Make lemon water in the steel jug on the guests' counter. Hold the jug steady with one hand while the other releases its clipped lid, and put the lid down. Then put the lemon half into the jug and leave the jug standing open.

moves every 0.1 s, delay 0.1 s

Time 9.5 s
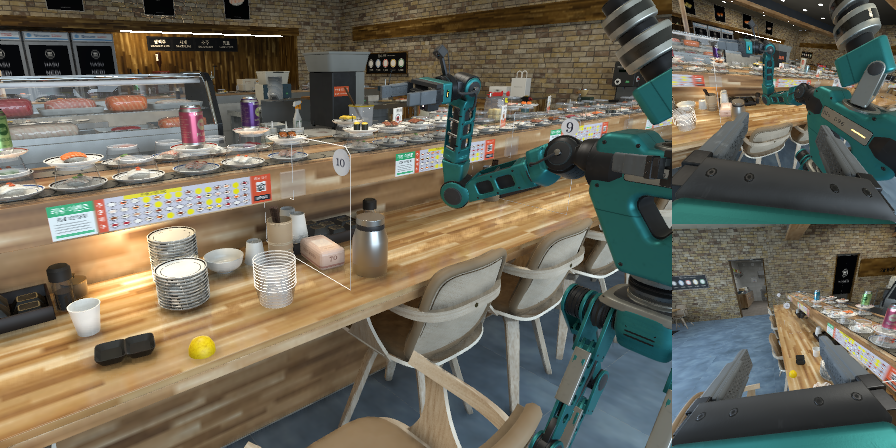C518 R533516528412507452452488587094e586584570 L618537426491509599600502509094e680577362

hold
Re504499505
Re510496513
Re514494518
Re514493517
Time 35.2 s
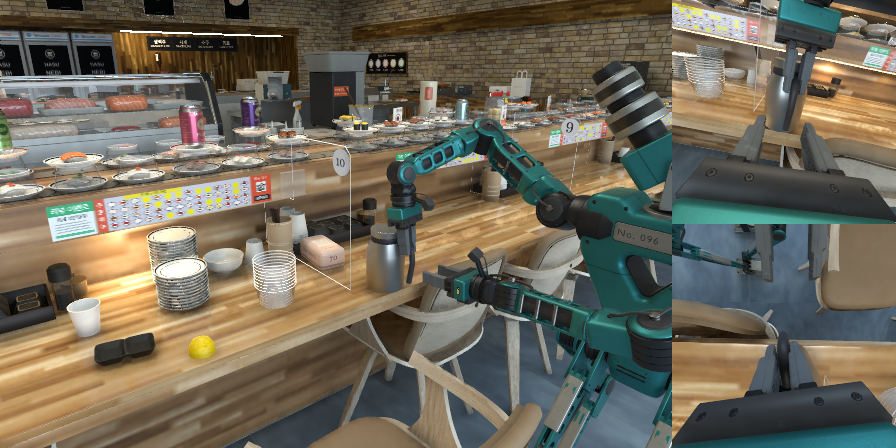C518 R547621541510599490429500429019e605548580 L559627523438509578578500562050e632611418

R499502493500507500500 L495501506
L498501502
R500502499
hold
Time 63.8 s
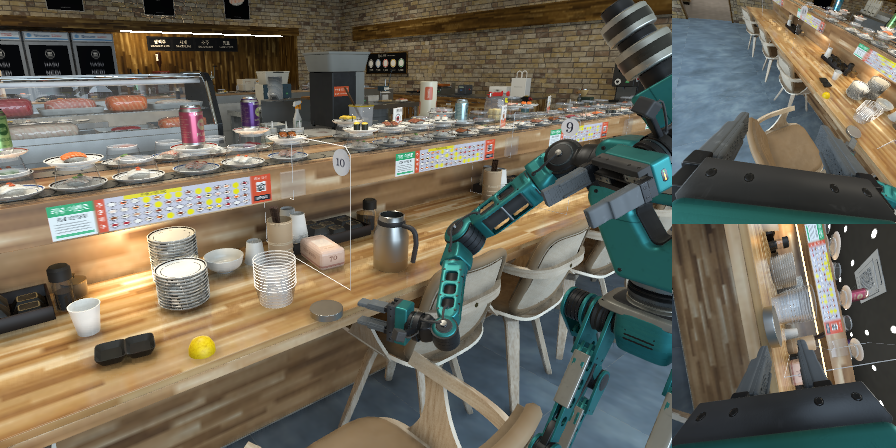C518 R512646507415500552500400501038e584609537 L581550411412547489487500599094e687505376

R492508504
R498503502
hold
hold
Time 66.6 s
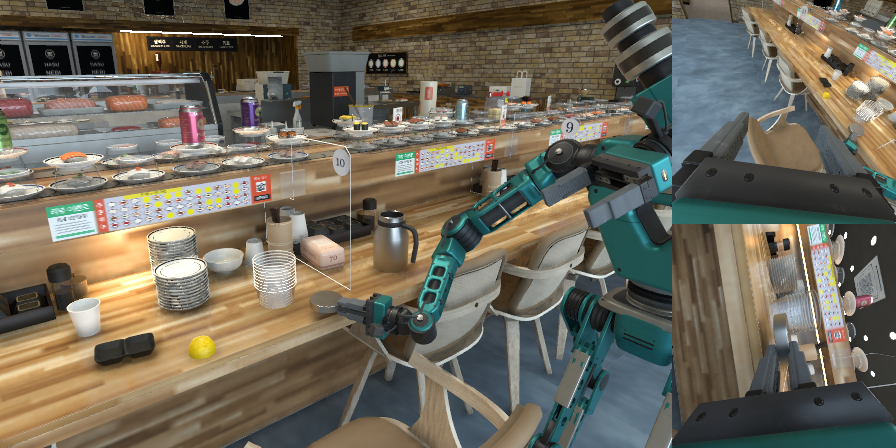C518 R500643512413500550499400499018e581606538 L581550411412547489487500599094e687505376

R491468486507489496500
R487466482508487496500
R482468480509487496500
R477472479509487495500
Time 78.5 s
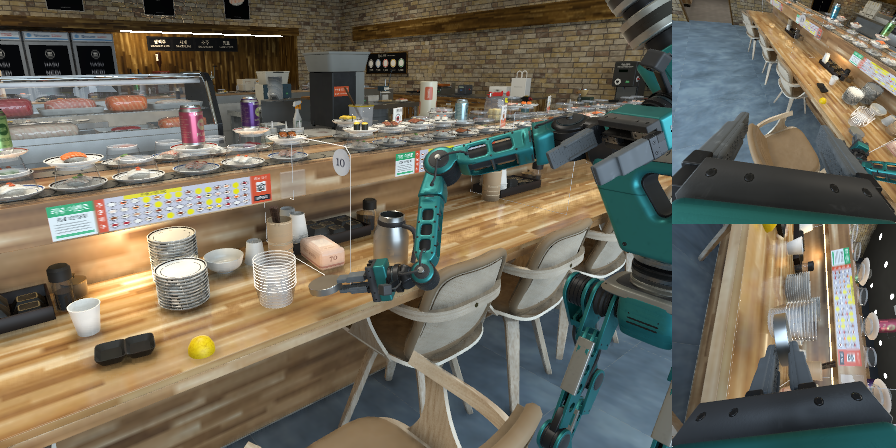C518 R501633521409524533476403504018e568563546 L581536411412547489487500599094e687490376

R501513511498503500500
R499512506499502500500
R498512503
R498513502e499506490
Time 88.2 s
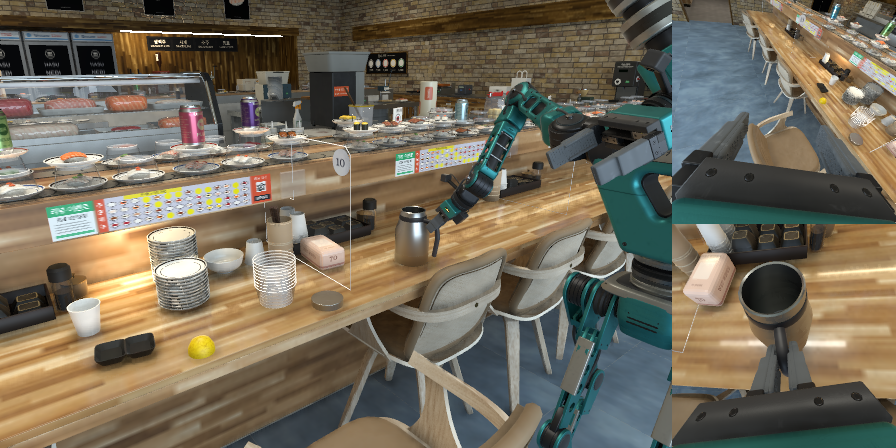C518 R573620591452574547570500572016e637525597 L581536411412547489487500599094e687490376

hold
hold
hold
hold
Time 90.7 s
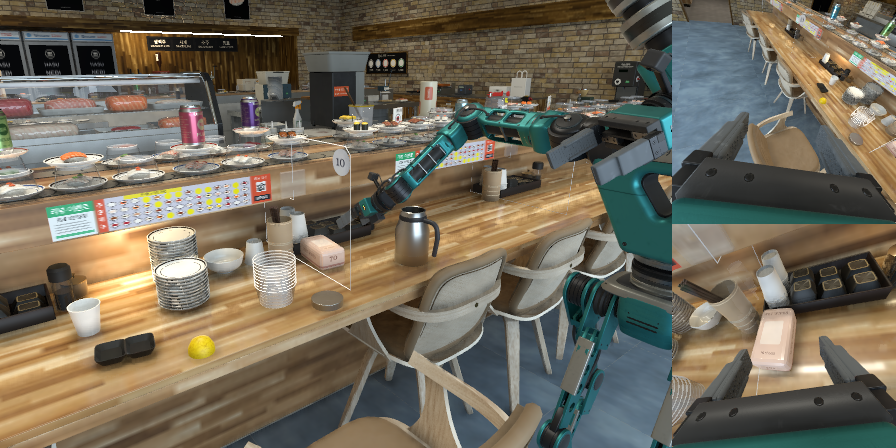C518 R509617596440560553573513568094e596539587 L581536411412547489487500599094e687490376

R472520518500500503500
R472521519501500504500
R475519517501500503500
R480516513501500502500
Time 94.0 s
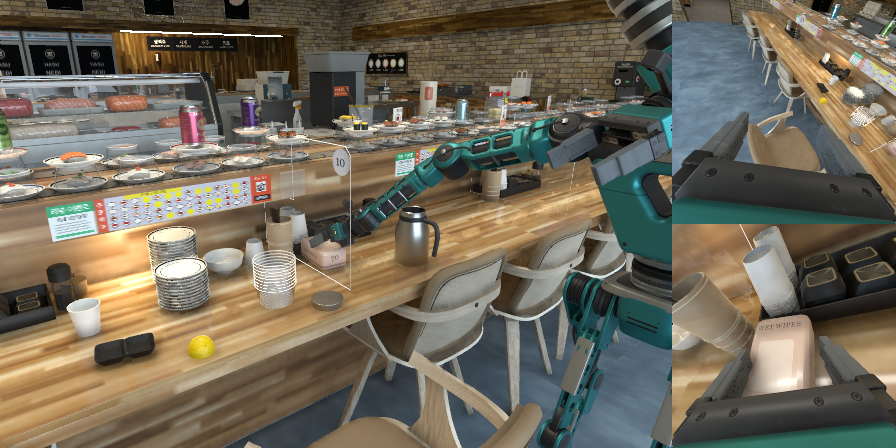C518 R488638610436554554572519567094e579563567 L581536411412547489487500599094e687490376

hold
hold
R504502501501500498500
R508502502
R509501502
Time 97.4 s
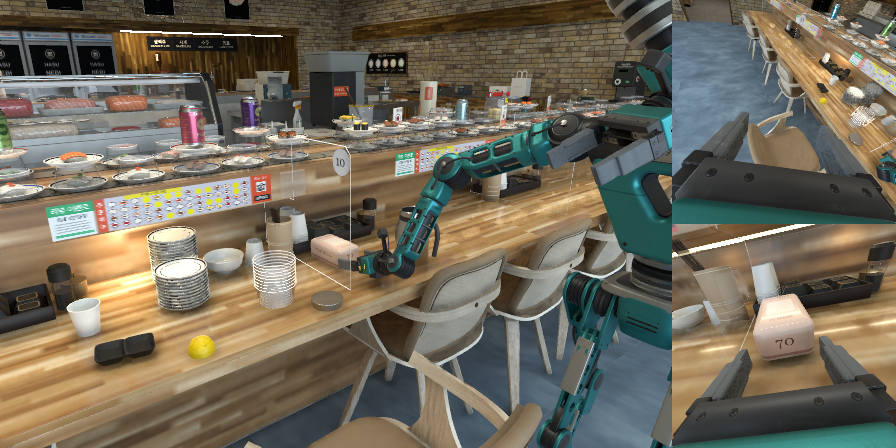C518 R512643588442523578580500560094e580569563 L581536411412547489487500599094e687490376

R496502507500499500500
R496501506e497499497
R497500504
hold
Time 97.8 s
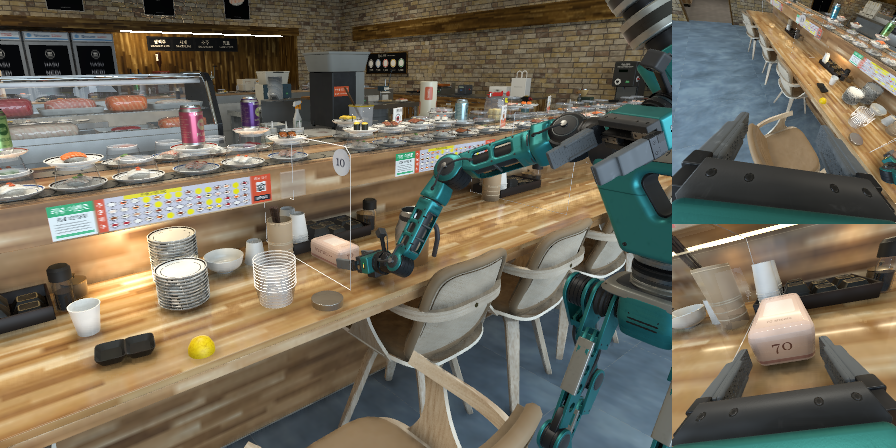C518 R510644591440522577579500562094e579570563 L581536411412547489487500599094e687491376

hold
R498500503
R495500506
R494500507
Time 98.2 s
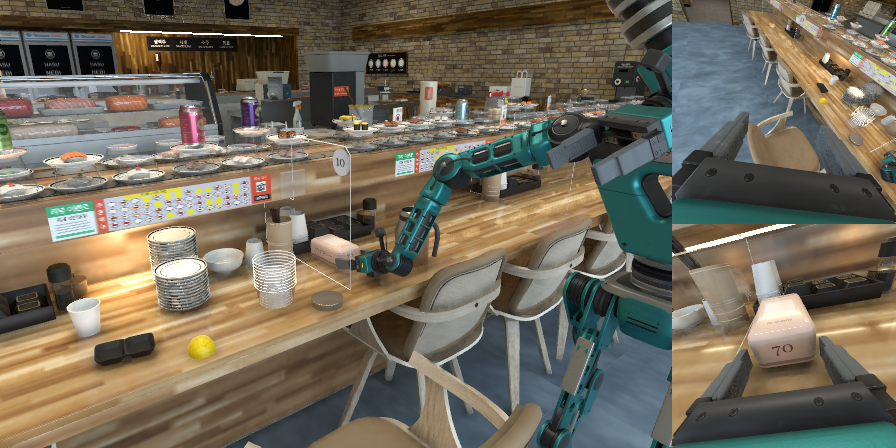C518 R509644592440523576579500562094e579570563 L581536411412547489487500599094e687491376

R495500507
R495500507
R494500507
R494500507
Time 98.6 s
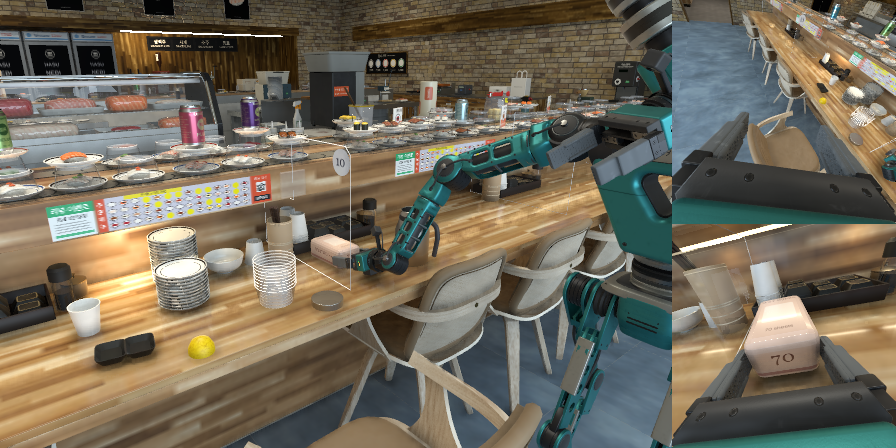C518 R507644595440523576579500562094e579570562 L581536411412547489487500599094e687491376

R495500506
R497500503
R499500501
hold
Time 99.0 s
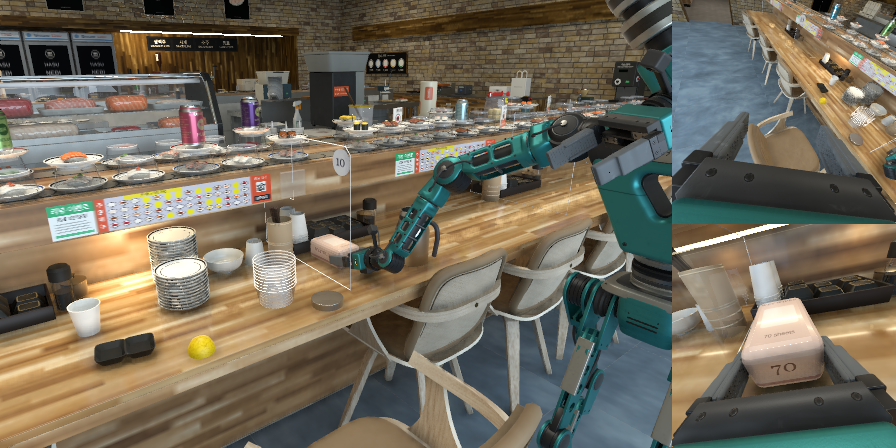C518 R505644598440522577579500562094e579571562 L581536411412547489487500599094e687491376

R500500500500500500460
R500500500500500500460
R500500500500500500460
R500500500500500500490
R500500500500500500490
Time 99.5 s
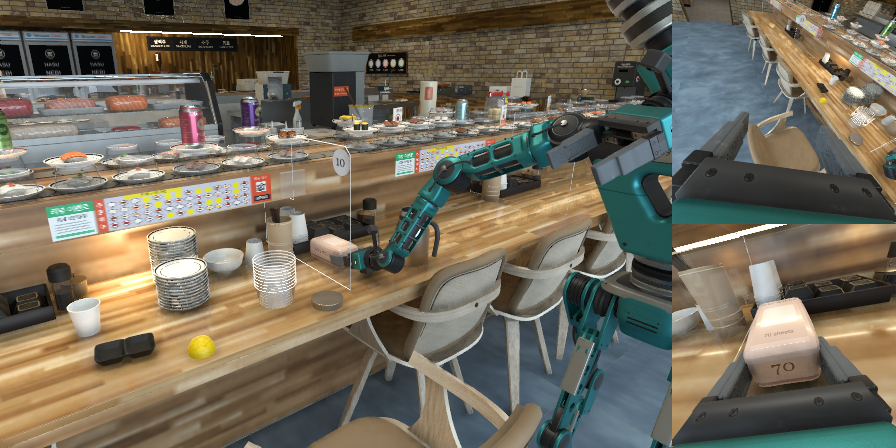C518 R505644598440523577579500562081e579571562 L581536411412547489487500599094e687491376

R500500500500500500490
R500500500500500500490
R500500500500500500490
R500501500500500500490
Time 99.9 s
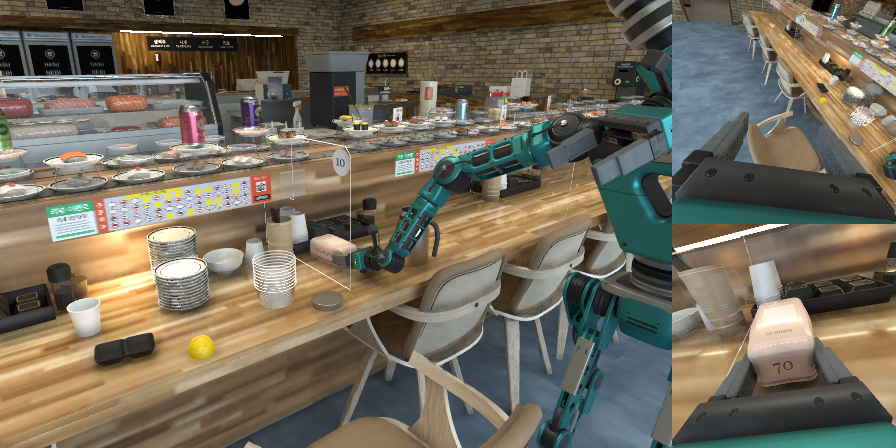C518 R505644598440522577579500562071e579571562 L581536411412547489487500599094e687491376

R500500500500500500490
R500500500500500500490
R499500500500500500490
R500501500500500500490
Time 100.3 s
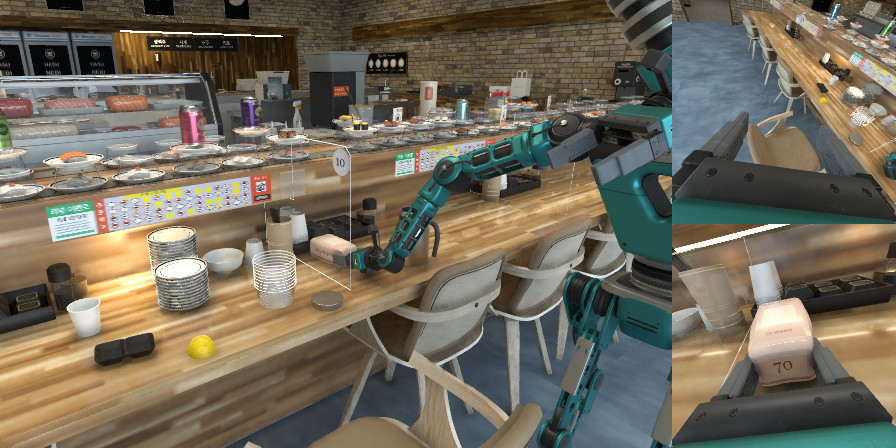C518 R505644598440522577579500562071e579571562 L581536411412547489487500599094e687491376

R500500500500500500490
R500500500500500500490
R500500500500500500490
R500500500500500500490
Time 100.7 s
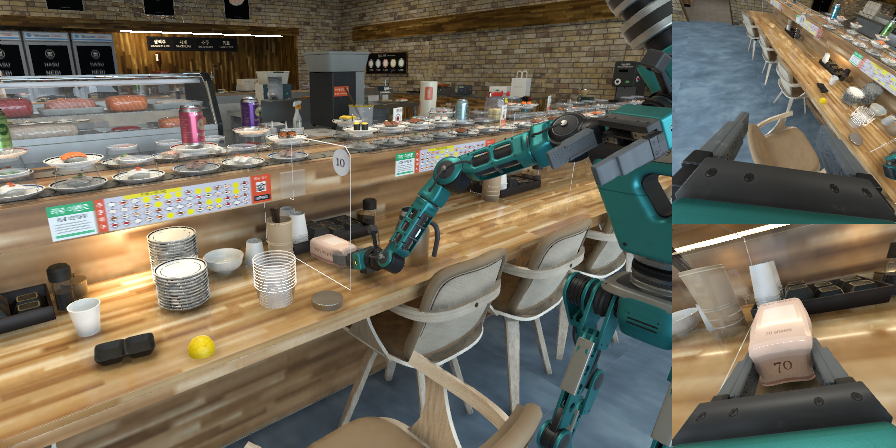C518 R505644597440522577579500562067e579571562 L581536411412547489487500599094e687491376

R500501500500500500490
R500501500500500500490
R500501500499500500490
R500500500499500500490
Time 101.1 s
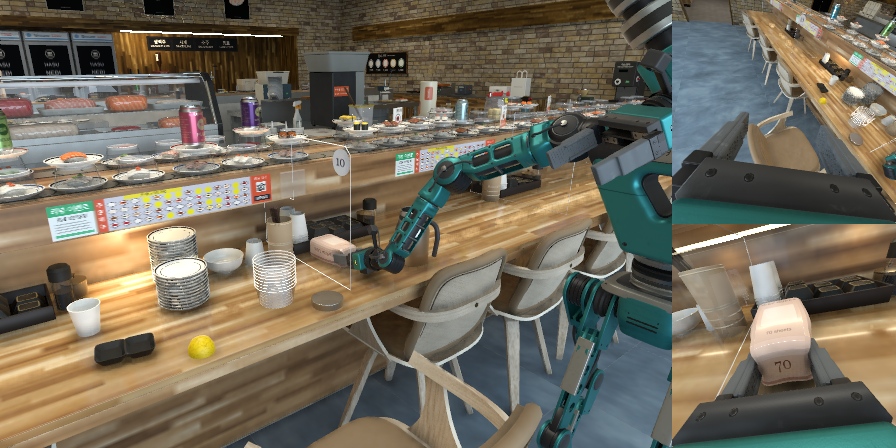C518 R505644597440522577579500562061e579571561 L581536411412547489487500599094e687491376

R499500500500500500490
R499500501500500500490
R500501500500500500490
R501499500500500500494
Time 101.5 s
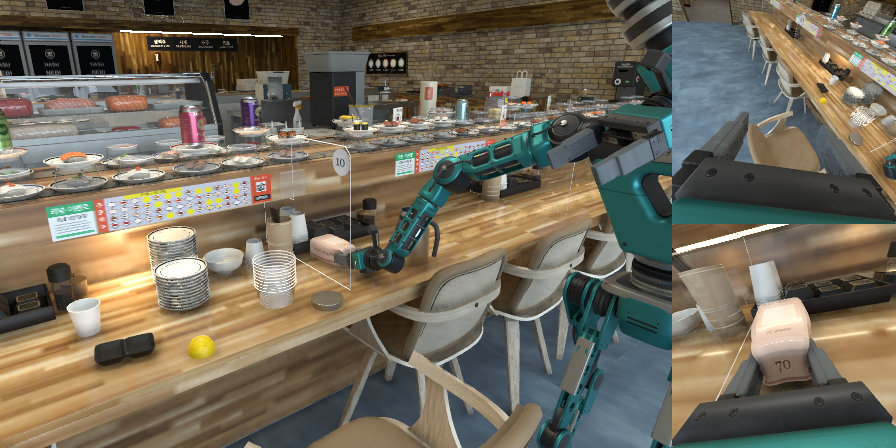C518 R505644597440523577579500562058e579571562 L581536411412547489487500599094e687491376

R501493499
R501487498
R502483497
R502484497
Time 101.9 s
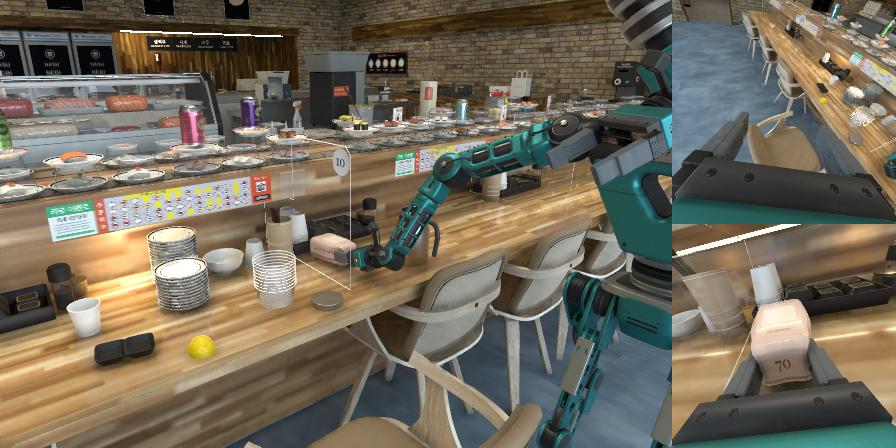C518 R505641597440523577579500562059e579568564 L581536411412547489487500599094e687491376

R502485498
R502487498
hold
hold
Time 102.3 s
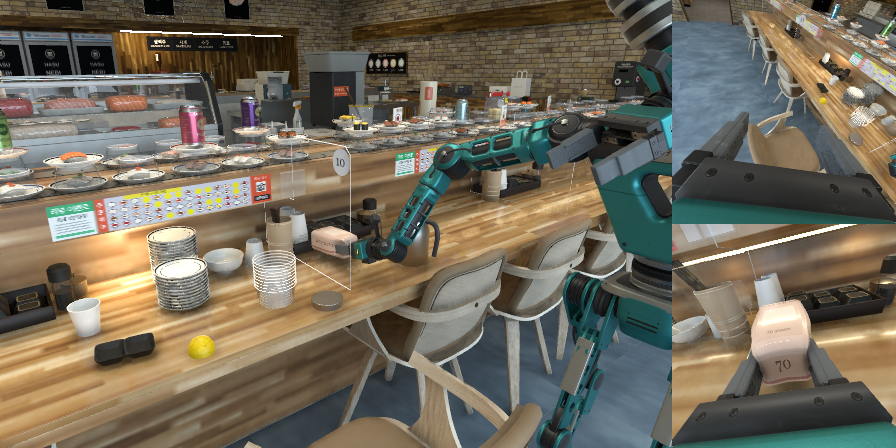C518 R506635596440523576579500562059e580563568 L581536411412547489487500599094e687491376

R500500500
hold
R503498498
R510494490498500499500
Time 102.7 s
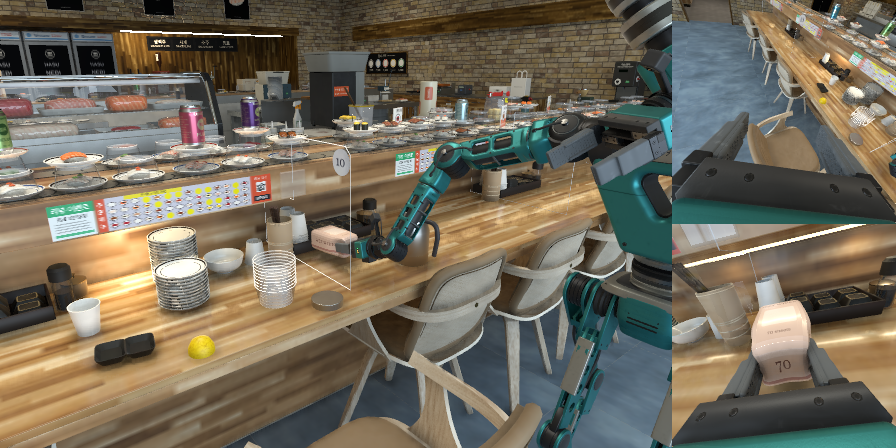C518 R506634595440523577579500562059e580563568 L581536411412547489487500599094e687491376

R518490481496500499500
R524487475495500499500
R527485472495501499500
R527484471495501499500
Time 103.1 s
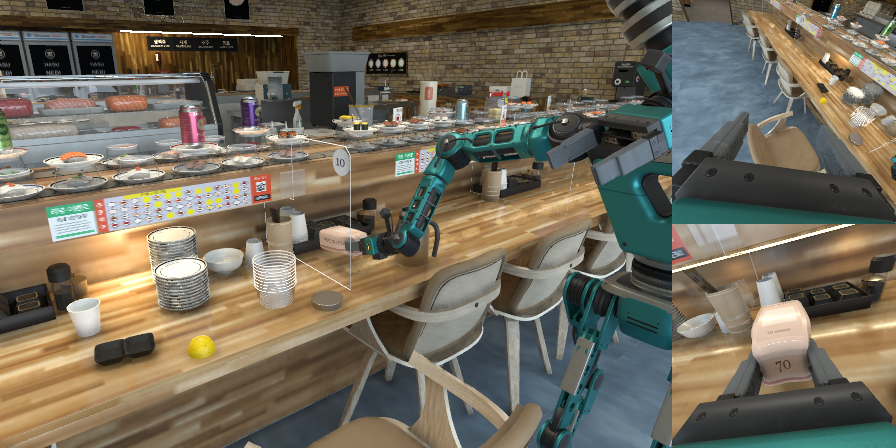C518 R515630586440529575579503562059e583557573 L581536411412547489487500599094e687491376

R527484471495501499500
R528485471495500499500
R527485471494500499500
R525485470494500500500
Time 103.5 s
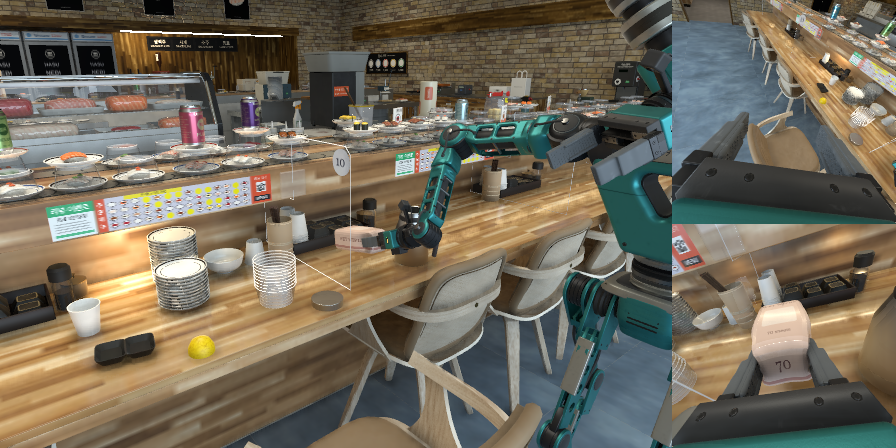C518 R527623573441536572579507561059e586551578 L581536411412547489487500599094e687491376

R525484468494500500500
R526482465492499499500
R526481463491499500500
R525480462491498500500
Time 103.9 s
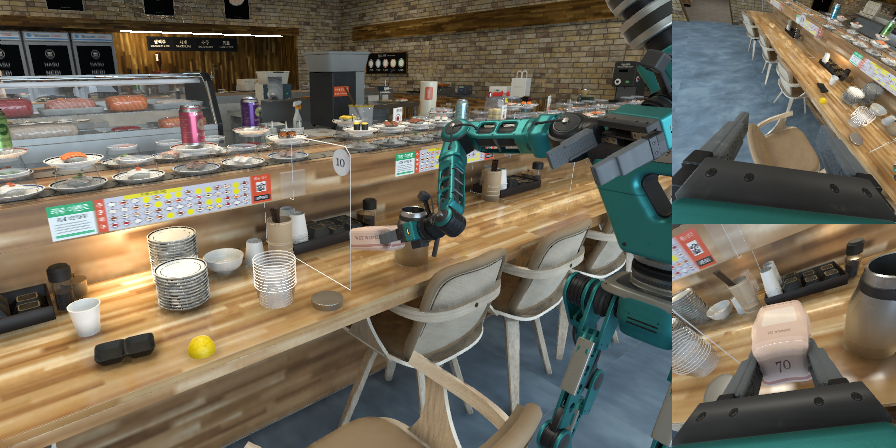C518 R538615558440544567578513561059e587548579 L581536411412547489487500599094e687491376

R522480458490497500500
R517479456489496501500
R510479454488495502500
R498479453488494504500e486503486
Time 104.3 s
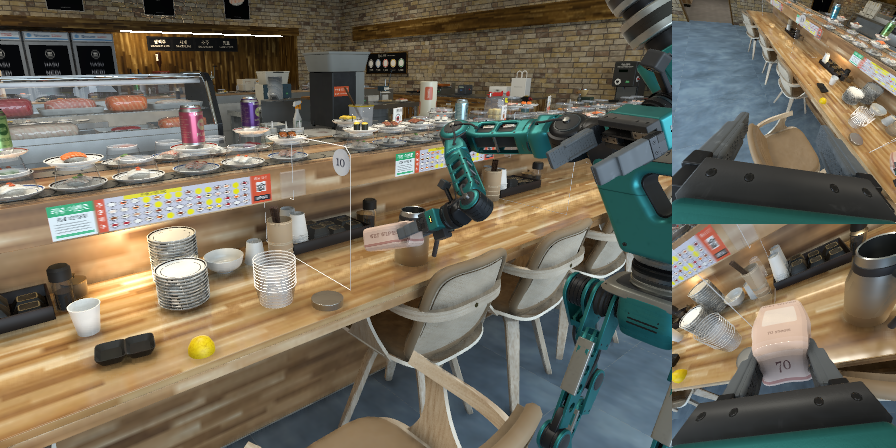C518 R547606540436554556575524562059e585549578 L581536411412547489487500599094e687491376

R486480454487494505500
R474483458488493506500
R466486462489492506500
R460486464489492507500
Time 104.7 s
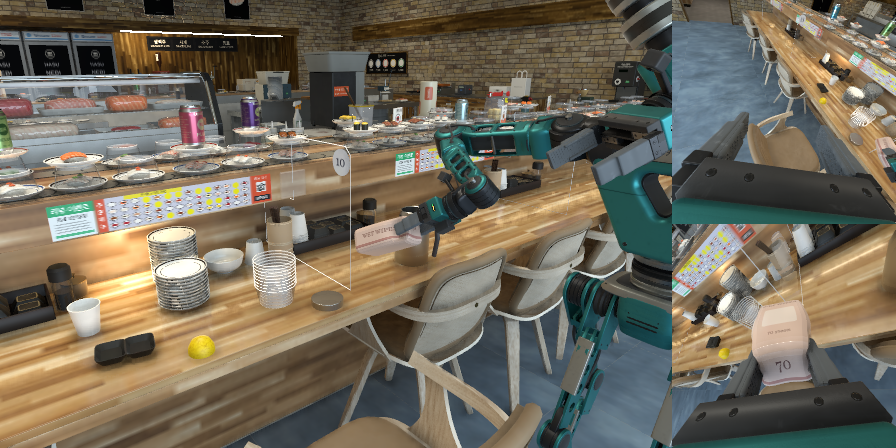C518 R539598520427557538566541563059e580550572 L581536411412547489487500599094e687490376

R459486466489492507500
R458487468489492507500
R457487470489492507500
R456488472489493507500
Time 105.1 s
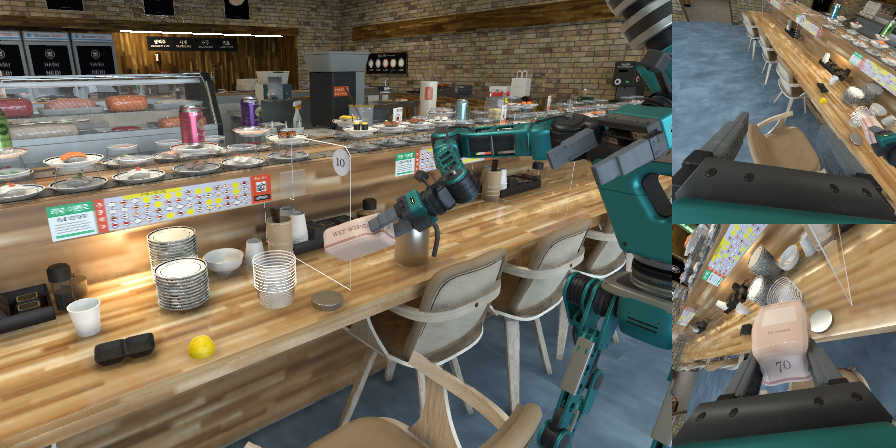C518 R520592506419554521554558561059e576551567 L581536411412547489487500599094e687490376

R455488474490493506500
R456489477490493505500
R457489480490494505500e493497489
R456489482491495504500e493499488
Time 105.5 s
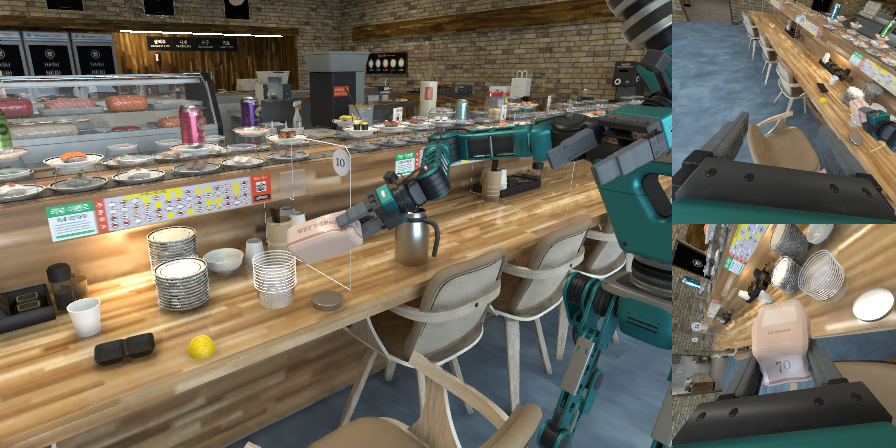C518 R501587495413549504543571556059e573552562 L581536411412547489487500599094e687490376

R455489483491495504500e493502486
R455491484491495503500
R455491485491495503500
R456491485491495504500
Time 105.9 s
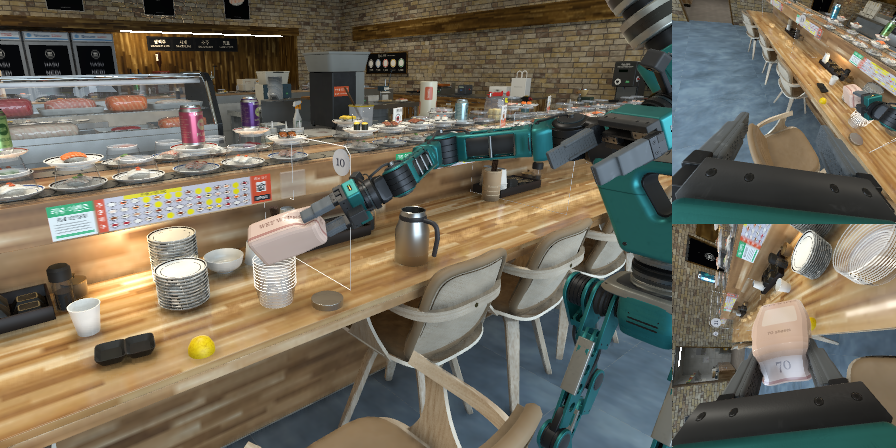C518 R481582487411545492536580548059e569552555 L581536411412547489487500599094e687490376

R456490486491495504500
R455490486491495503500
R456490486491496503500
R459492486492496503500
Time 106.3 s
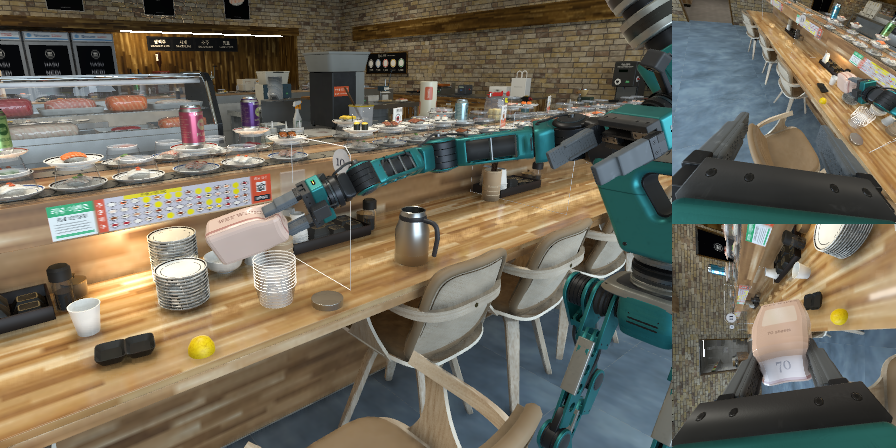C518 R461578481410539479529588539059e565554544 L581536411412547489487500599094e687490376

R463493487492496503500
R470494490494497503500
R477494493496498502500
R486495497497499502500
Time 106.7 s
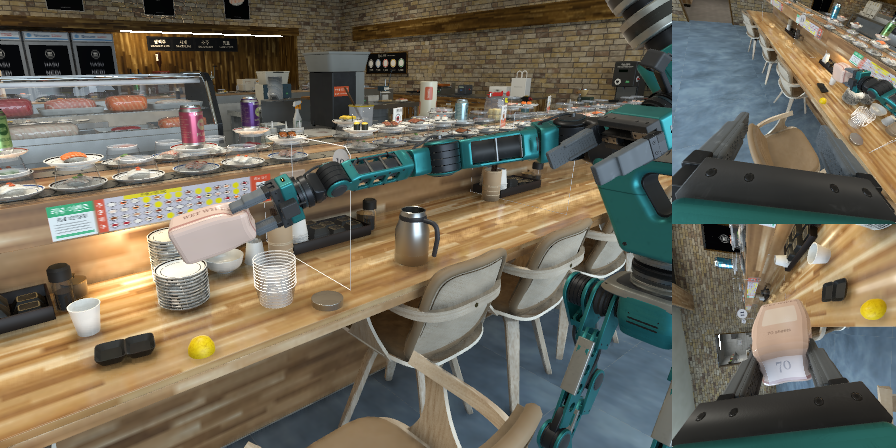C518 R446575475410533471523592531059e562552525 L581536411412547489487500599094e687490376

R494498501
hold
hold
hold
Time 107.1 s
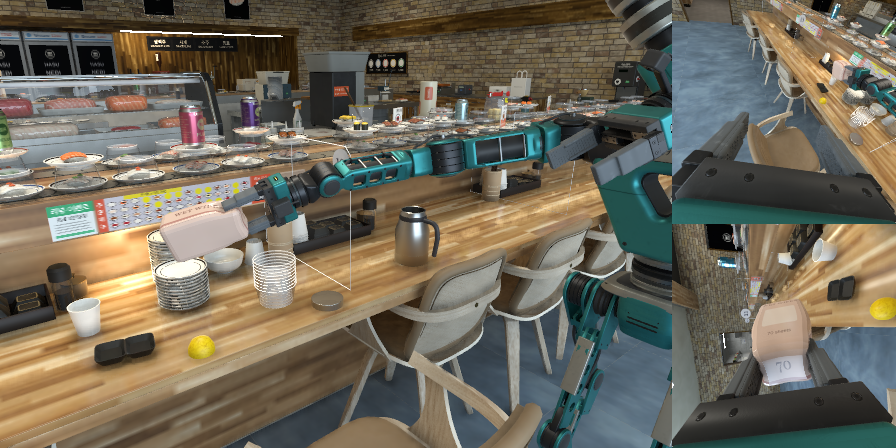C518 R444574475410531470522593529059e562551517 L581536411412547489487500599094e687490376

R500502500 L500502500
R500506500e500506500 L500506500e500507500
R500512500e500513500 L500512500e501513501
R500518500e500518500 L500517500e501518501
R500522500e500521499 L500522500e499521500
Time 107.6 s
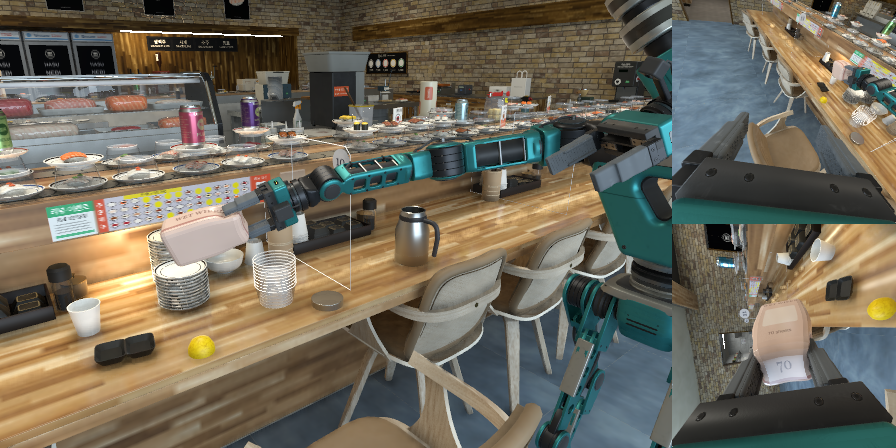C518 R444577475410531470522593529059e562554517 L581539411412547489487500599094e687493376

R500524500e500522498 L500525500e498523499
R500524500e500522498 L500524500e498522499
R500521500e500521498 L500522500e499520500
R500518500e500519499 L500519500e500519500
